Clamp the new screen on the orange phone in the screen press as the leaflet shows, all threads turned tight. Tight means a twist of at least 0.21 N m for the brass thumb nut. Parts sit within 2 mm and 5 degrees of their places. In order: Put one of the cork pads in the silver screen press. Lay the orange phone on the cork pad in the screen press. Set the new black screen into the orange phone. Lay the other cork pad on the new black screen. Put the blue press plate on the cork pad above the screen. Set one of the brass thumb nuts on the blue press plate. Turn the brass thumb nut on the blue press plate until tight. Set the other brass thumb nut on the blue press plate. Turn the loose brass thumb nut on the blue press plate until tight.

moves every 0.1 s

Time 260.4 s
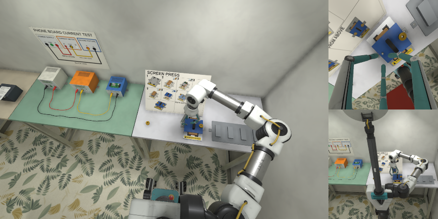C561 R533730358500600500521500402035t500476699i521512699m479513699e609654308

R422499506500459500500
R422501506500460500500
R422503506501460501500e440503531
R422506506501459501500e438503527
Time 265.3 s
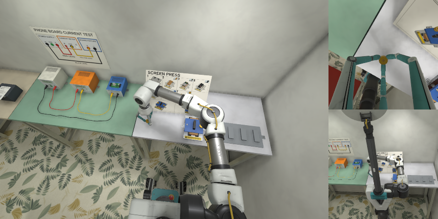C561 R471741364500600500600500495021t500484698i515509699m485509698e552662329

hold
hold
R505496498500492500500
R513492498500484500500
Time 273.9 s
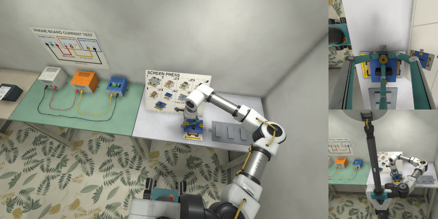C561 R537741359500600500554500584032t500477700i519511700m481511700e609661308

R499501499500425500500t500508500i492495500m508495500
R498501499500429500500t500501499i497499499m502499499
R498500499500449500500t500505498i493496497m507496497
Rt500508497i489491495m513494495
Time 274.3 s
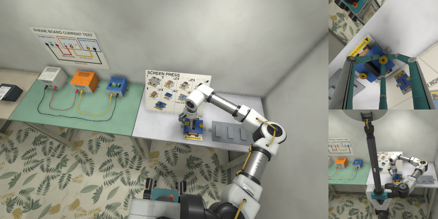C561 R537741359500600500476500597024t500481699i515511699m484509699e609661308

R499499499500490500500t500508498i490492496m511494496
hold
hold
Ri490492496
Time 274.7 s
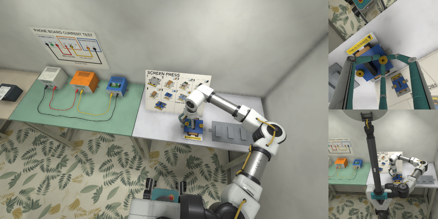C561 R537741359499600500468500595022t500482698i514510699m485508699e609661308

R499499499500514500500t500507498m511495496
R499499499500537500500
R499499499500559499500t500508498i489492496m512494496e500498500
R499498499500570499500i488493496m510492497
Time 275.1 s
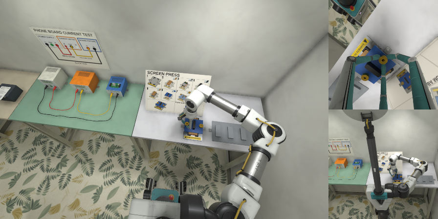C561 R537741359500600500502500600022t500482698i515509699m486509698e609661308

R498498499500574500500i487493496
R498499499500576500500i486494495m510491496
R499499499500576500500t500509497
R499499499500576500500i487493495m512491495e500500500
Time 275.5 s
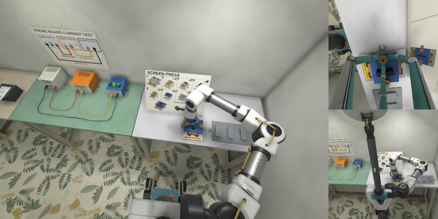C561 R537742359500600500579500562022t500482698i514510699m485509699e609662308

R499499499500576500500i487492495
R499499499500576500500t500509497i486492495
R498499499500576500500t500510497
R498499499500576499500m513490495
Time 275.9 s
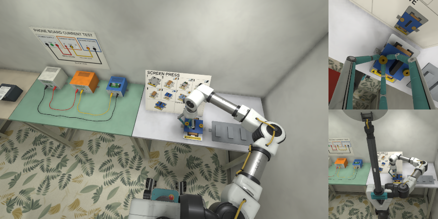C561 R537742359500600500597500477021t500483698i514510699m486509699e609661308

R498499499500576499500i485492495
R498499499500576499500e500500500
R499499499500576500500
R499499499500576500500
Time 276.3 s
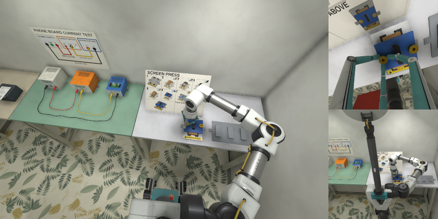C561 R536742359500600499542499409021t500483698i514510699m486509699e609662308

R499499499500576500500
R499499499500575499500
R499499499500575499500e500499500
R499499499500576499500
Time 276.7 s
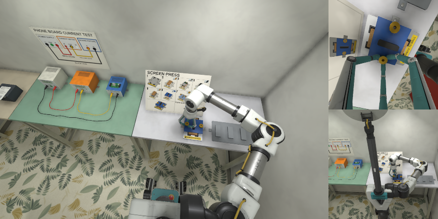C561 R536742359500600499456499410021t500483698i514510699m486508699e609662308

R499499499500576500500
R499499499500576500500
R499498499500563500500t500505499i492496498m506495498
R499498499500539500500t500501500i500500501m501500500
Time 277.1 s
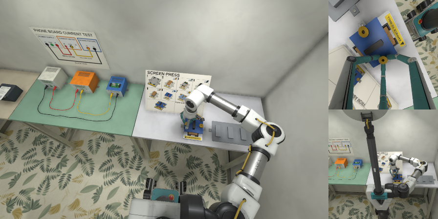C561 R536742359500600500403499476022t500482698i514510699m485508699e609663308

R499497499500504500500t500499500i501500500m499500500
R499498499500468500500t500499500i501501500m499501500
R499498499500442500500t500498499i501501499m498501499e500497500
R499497499500429500500
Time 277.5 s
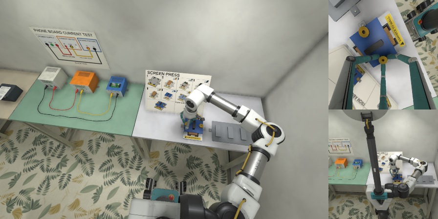C561 R537741359500600499410499457026t500480699i516511700m483510699e609663308

R499497499501425500500
R499496499501424500500i501500500
R499497499501424500500t500500501i502500500m498501501
R499497499500425500500t500499501i503500500
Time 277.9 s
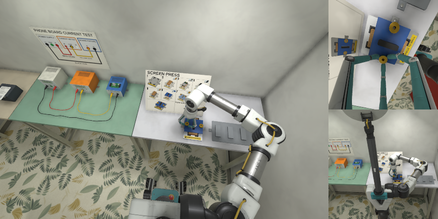C561 R537741359500600500476500403028t500479698i517511699m482510699e609662308

R499498499500425500500t500499501e500498500
R499499499500424500500t500499501
R499499499500424500500
R499499499501424500500t500499500
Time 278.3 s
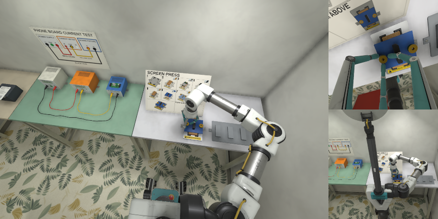C561 R537741359500600499561500421031t500478700i519511699m481511699e609661308

R499498500501424500500
R499498499500424500500e500498500
R499498499500424500500
R498499499500425500500
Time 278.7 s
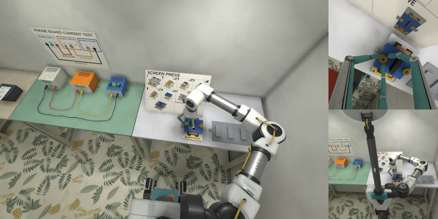C561 R537740359500600500600500499032t500477699i519511699m481511699e609661308

R499500499500425500500
R499500499500424500500
R499500499500424500500
R499500499500424500500e500499500
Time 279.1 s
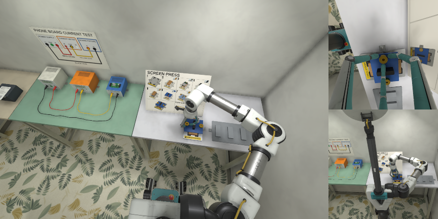C561 R537741359500600500563500577032t500477699i519511699m481511699e609661308

R499501499500424500500t500505500i496497500m505497500
R499501499500424500500t500510500i491495500m509494500
R499501499500438500500t500511500i491494500m509495500
R499500499500462500500t500501499i497498499m505498498
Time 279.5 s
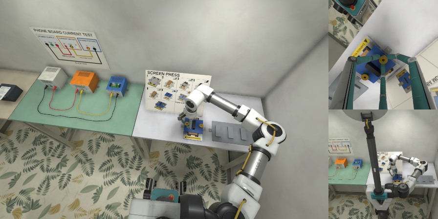C561 R537741359500600500482500598023t500483700i515510700m483509701e609661308

Rt500504497i493494496m511495495
R499501499500495500500t500509495i488490493m516492492
R499500499m515493494
Ri489491495
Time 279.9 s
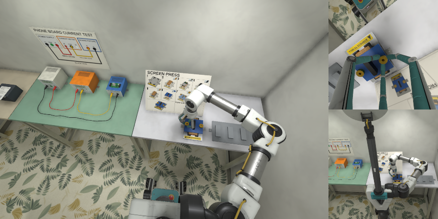C561 R537741359500600500468500595021t500483698i514509698m485508699e609661308

R499499499500504500500
R499499499500525500500
R499499499500549500500e500499500
R498499499500566500500
